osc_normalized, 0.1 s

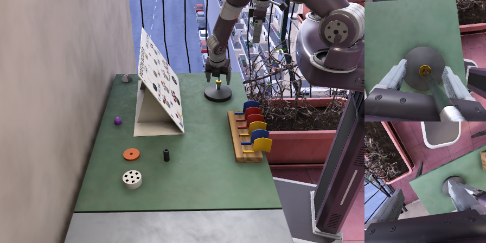R 300 -221 241, 0 0 -100, 0 100 0, 94. L 434 -89 78, -1 -41 -91, -100 3 0, 76. Base. Camera 261 1124 781, 21 -76 -61, -97 -26 -1

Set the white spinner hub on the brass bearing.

[0.000, 0.000, 0.000, 0.000, 0.000, 0.000, -1.00, 0.000, 0.004, 0.004, 0.000, 0.000, 0.000, -0.62, 0.000, 0.000, 0.000]
